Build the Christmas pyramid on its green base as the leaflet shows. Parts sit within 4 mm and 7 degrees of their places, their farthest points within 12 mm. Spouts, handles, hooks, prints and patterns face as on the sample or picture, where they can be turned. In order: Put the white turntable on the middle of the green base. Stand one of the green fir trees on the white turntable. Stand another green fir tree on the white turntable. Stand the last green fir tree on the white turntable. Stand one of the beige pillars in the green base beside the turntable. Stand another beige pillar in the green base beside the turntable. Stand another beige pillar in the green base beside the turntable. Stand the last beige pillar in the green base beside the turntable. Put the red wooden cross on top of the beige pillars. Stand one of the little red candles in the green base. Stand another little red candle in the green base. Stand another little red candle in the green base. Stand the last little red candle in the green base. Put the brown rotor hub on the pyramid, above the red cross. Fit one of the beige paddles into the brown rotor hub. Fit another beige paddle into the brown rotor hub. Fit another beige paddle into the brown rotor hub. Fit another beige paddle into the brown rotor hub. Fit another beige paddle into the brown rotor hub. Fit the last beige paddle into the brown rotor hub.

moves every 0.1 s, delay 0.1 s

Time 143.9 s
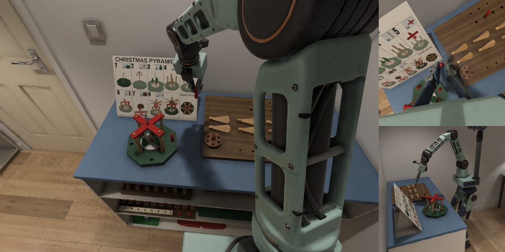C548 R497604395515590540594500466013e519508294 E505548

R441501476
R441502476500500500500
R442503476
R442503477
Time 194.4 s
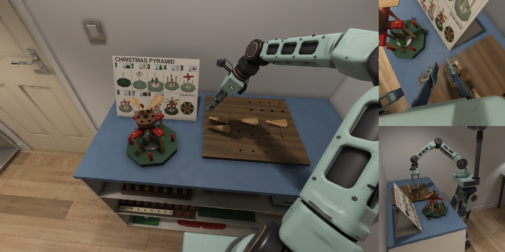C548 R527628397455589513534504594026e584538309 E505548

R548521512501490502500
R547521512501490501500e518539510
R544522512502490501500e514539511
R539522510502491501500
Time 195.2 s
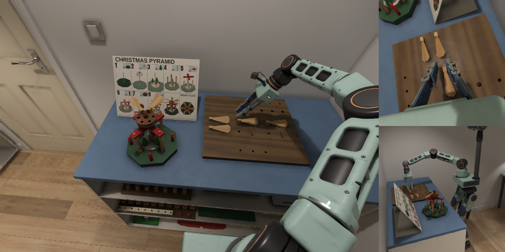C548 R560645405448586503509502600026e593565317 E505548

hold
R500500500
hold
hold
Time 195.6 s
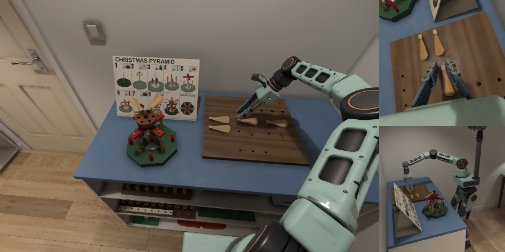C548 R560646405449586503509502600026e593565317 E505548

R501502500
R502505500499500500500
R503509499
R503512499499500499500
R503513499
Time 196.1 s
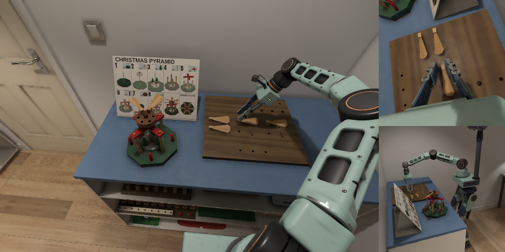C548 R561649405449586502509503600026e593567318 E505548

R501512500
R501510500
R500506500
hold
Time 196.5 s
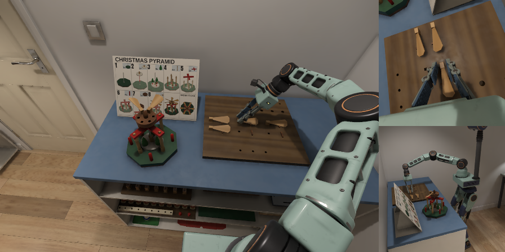C548 R562654404450586502509503600026e593570319 E505548

hold
R500500500500500500474
hold
hold
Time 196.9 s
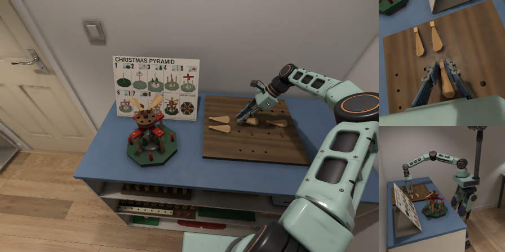C548 R562654405450586502509503600022e593570319 E505548

hold
hold
hold
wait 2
R500495500
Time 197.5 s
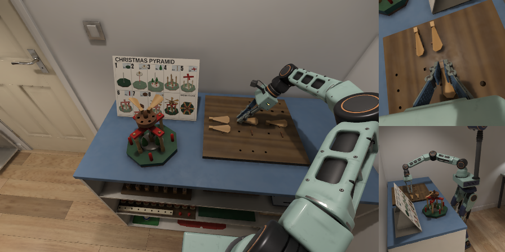C548 R562654405450586502509503600013e593570319 E505548

R500488500500501500500
R497479499500503500500
R493472498500505500500
R486472496500510500500
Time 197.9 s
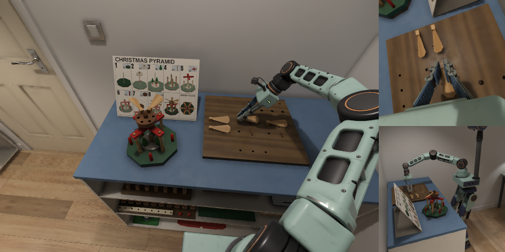C548 R561647404450586504512503599013e594563316 E505548

R480476494499514500500
R477479493499516500500
R475480493500517500500
R475481492500518500500
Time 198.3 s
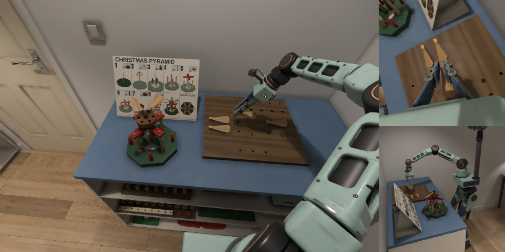C548 R552637402452587514533503594013e593548308 E505548

R476481492500518501500
R476481493500518501500
R476481493499518500500e481467485
R476481493499518500500
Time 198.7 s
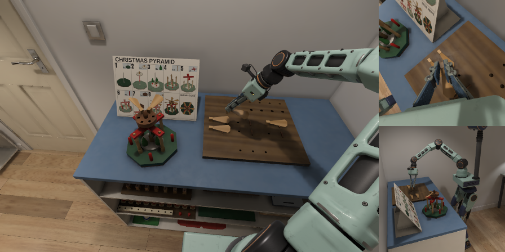C548 R541629399458587527557503582013e587532300 E505548

R476481493499517500500
R476481493500517500500
R476481493500517499500
R475481493499518499500
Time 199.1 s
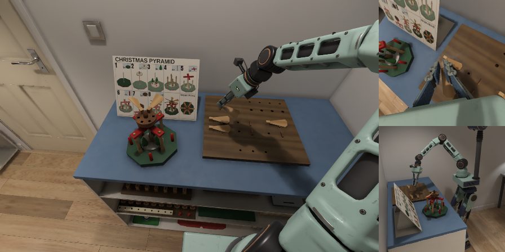C548 R530620396466587537577503563013e572517294 E505548

R476483493499518500500
R477485494499517499500
R476485493500518499500
R475485493500518499500
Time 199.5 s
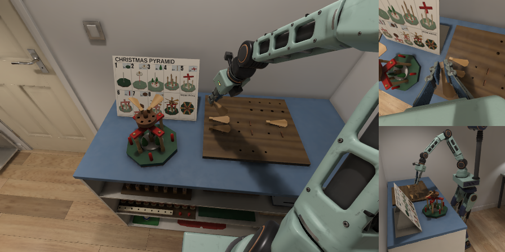C548 R520614393477587543590503544013e557509290 E505548

R476486493500518499500
R477487493499518500500
R476488493499518500500
R476489493500517499500
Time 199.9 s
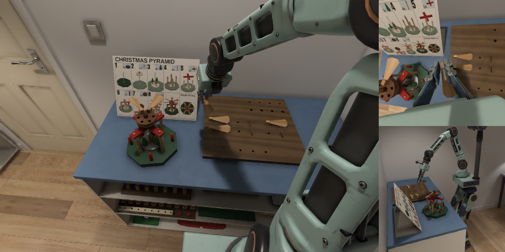C548 R508607389491587548599502514013e537502283 E505548

R475490493500518499500
R475491493500518500500
R475491493500518500500
R476493493500518500500
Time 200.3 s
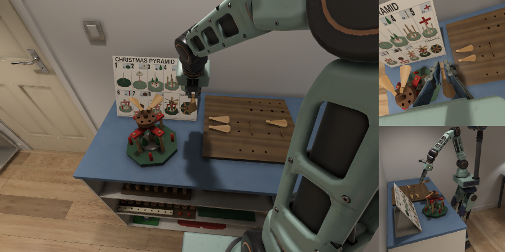C548 R498602386505587549599501488013e529502282 E505548

R475493493500518499500
R475493493500518499500
R476494493500518500500
R476496493500518500500
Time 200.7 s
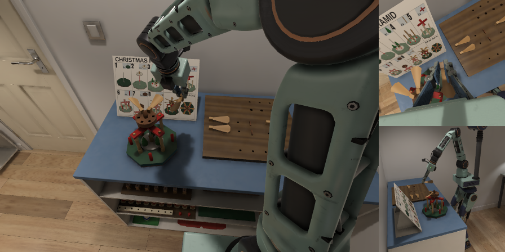C548 R487599383519587546592501461013e521505287 E505548

R475497493500518500500
R475497493500517499500e481512519
R476497493500517499500
R475498493500518500500
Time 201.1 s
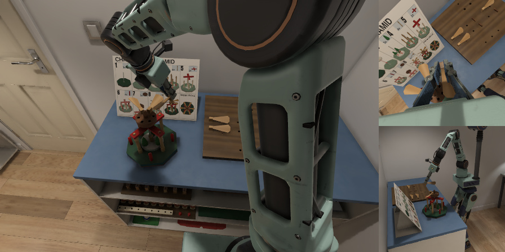C548 R477597380529587540580501440013e515508293 E505548

R475499492500518500500
R475499492500518499500
R475498493501518499500
R475498493501518499500
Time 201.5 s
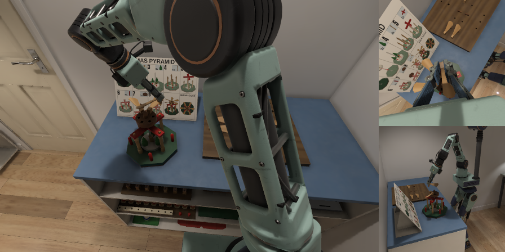C548 R465596376540587529558500419013e501518301 E505548

R475498492500517500500
R475498493500517500500
R476499493500517499500
R477502493500516499500
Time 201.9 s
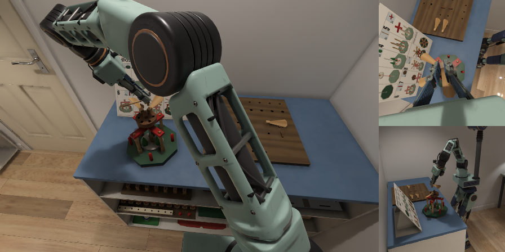C548 R454595373547587517534500406013e488530307 E505548

R479507494500514500500
R485516496501511500500
R491522497501507500500
R495520498500503500500
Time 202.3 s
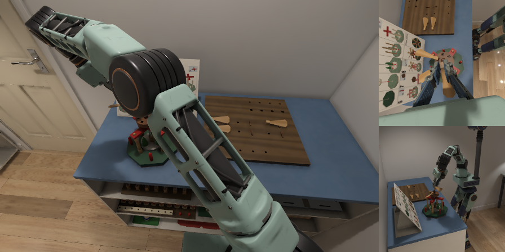C548 R446600370550587508515500401013e480542310 E505548

R499514499
R501507500
hold
hold
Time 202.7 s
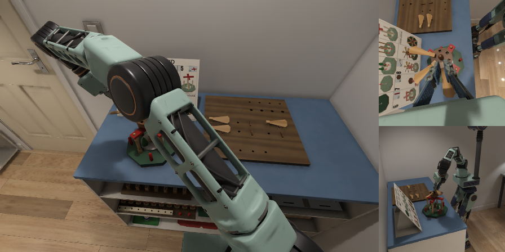C548 R446605370550587507514500401013e479542310 E505548

hold
R499502500500501500500
R499504500
R499505501499501500500
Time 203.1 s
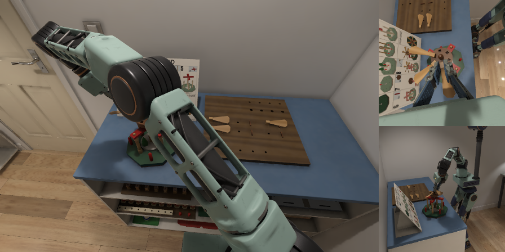C548 R445606370550587507513500401013e479543310 E505548

R499506501499501500500
R500508500
R500508499
R500511499
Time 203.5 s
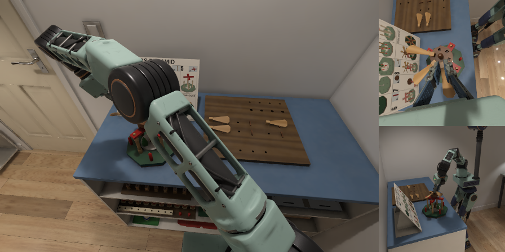C548 R445608370550587506512500401013e478544311 E505548

R500516500
R500519500
R501521501
R501518501
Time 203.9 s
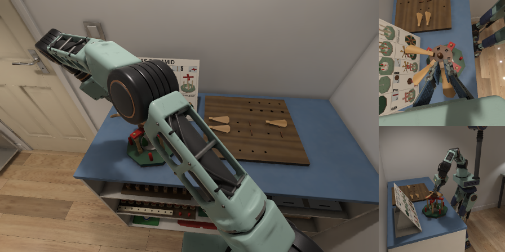C548 R445610370550586507512501401014e478545312 E505548

R501515501
hold
hold
R501510501
R500507500
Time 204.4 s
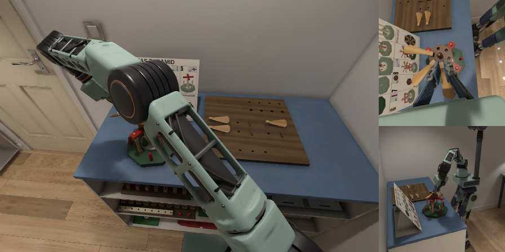C548 R445611371550586507512501401013e478545312 E505548

R500502500
R500497500
R500494500
R500492500
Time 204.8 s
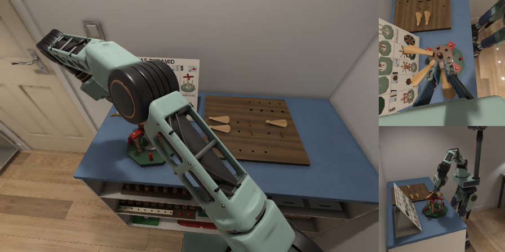C548 R445610370550587505512499401013e478545311 E505548

R500495500
hold
hold
hold
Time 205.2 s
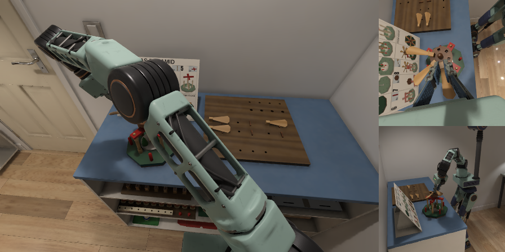C548 R445608370550587505512499401013e478545311 E505548

hold
R500501500500500501500
R500501500499499501500
R501500500499499502500
R501501500500499502500
R501500499500499501500
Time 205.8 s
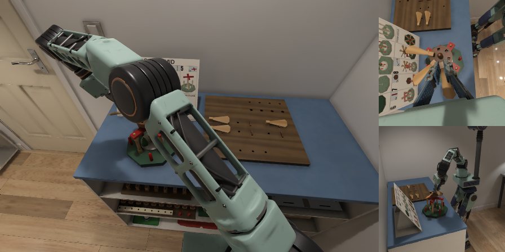C548 R445608370548587505513499401013e479543311 E505548

R500501499500499501500
R500501500500499501500e506497502
R501501500499499501500
R500502500499499502500
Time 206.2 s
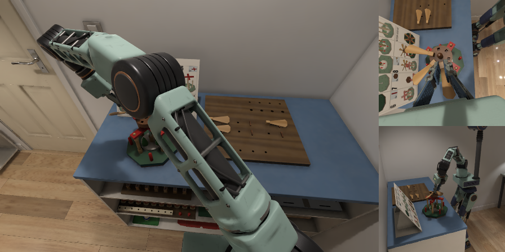C548 R445608370546588506515499401013e482541311 E505548

R500503500
R500504499
R500506500
R500506500
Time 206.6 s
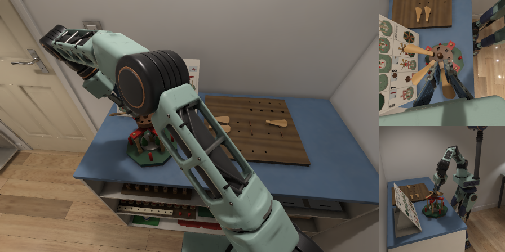C548 R445610370545589506516499401013e482540312 E505548

R500504500
R500500500
R499499500
hold
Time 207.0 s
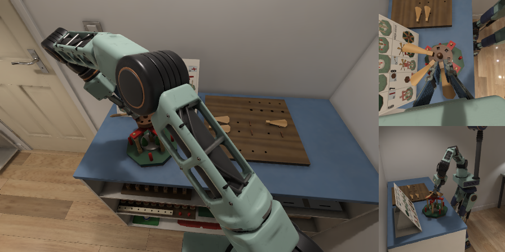C548 R446611370545589506516499401013e483540312 E505548

hold
hold
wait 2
R499499499500499500500
R499497499
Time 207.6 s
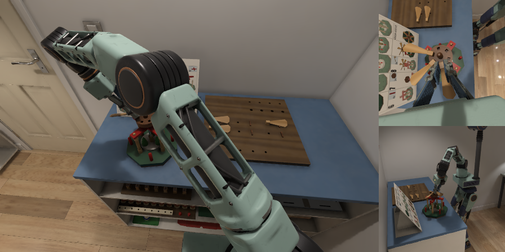C548 R446610370545589506516499401013e482540311 E505548

R500496499500499501500
R500496499
hold
hold
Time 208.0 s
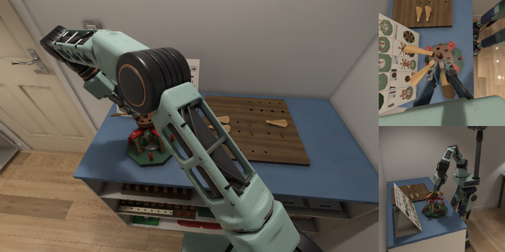C548 R446609369544589507517499401013e483539311 E505548

hold
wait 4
R500501500
R500503500
R501505500
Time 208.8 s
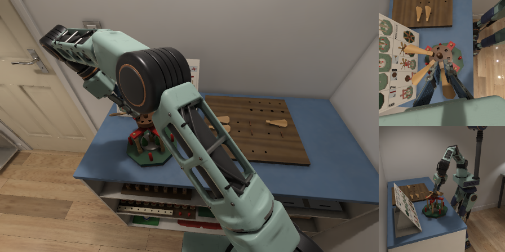C548 R446609370544589506517499401013e483539311 E505548

R501505501
R500504501
R500500500
hold
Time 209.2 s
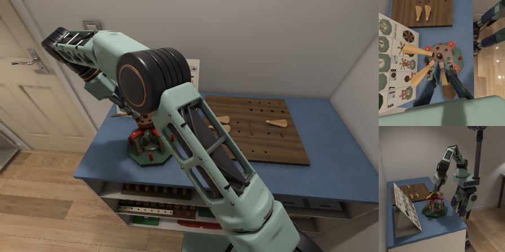C548 R446611370545589506517499401013e483539311 E505548

hold
hold
hold
hold
R500498500
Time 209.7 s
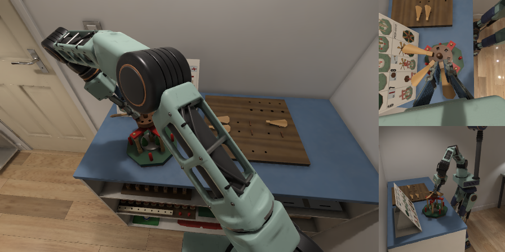C548 R446611370544589506517499401013e483539311 E505548

R500496500500501499500
R500495500
R501497500
hold
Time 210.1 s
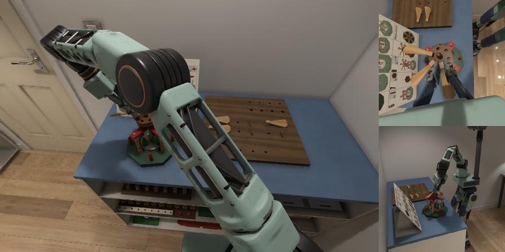C548 R446609370545589506516499401013e483539311 E505548

R501499500
hold
hold
R501500500
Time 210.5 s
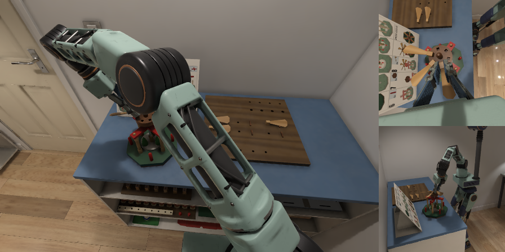C548 R446609370545589506516499401013e483539311 E505548

R501501500
R501503500
R502505501
R502506501
R502504500
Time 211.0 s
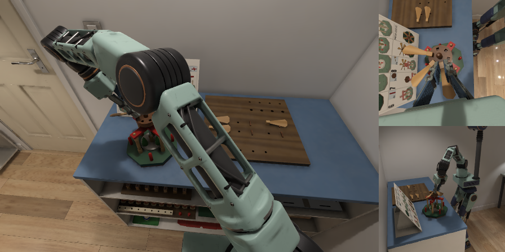C548 R446610370545589506516498401013e483539311 E505548

R500500500
R501500500
hold
hold
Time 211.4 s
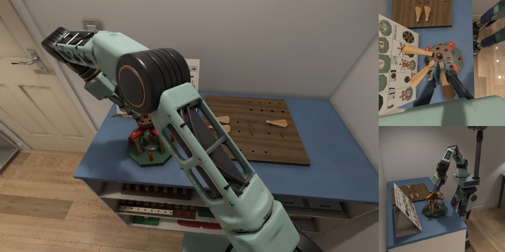C548 R446610370545589506516499401013e483539311 E505548

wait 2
R501497501
R501495501
R499495500
R498497500
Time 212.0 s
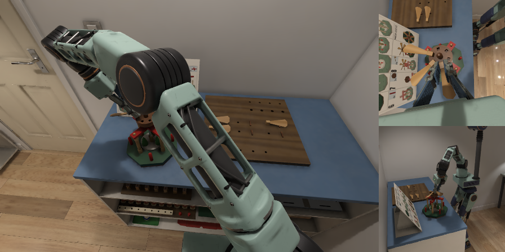C548 R446609370545589506516498401013e483540311 E505548

R497499500
hold
hold
hold
